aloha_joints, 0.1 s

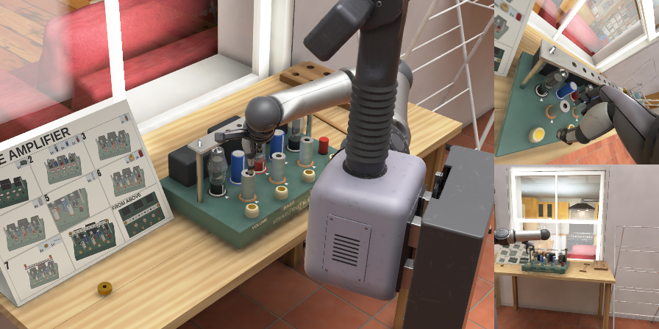R joints 137 85 41 140 55 101 -67, 371 -302 188, 1 -2 -100, 48 -87 2, 35, tips 12 7 104, 13 73 106, 6 37 62, -8 34 55. Torso joints 816. Base. Camera -170 990 1080, 33 -78 -54, -92 -40 2
[2.382, 1.483, 0.718, 2.448, 0.966, 1.769, -1.178, 0.44, 0.012, 0.007, 0.104, 0.013, 0.073, 0.106, 0.006, 0.037, 0.062, -0.008, 0.034, 0.055, 0.816, 0.000, 0.000, 0.000]

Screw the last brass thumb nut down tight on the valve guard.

[2.204, 1.099, 0.740, 2.418, 1.011, 1.554, -0.964, 0.44, 0.011, 0.007, 0.105, 0.013, 0.072, 0.106, 0.006, 0.037, 0.061, -0.008, 0.034, 0.055, 0.815, 0.000, 0.000, 0.000]
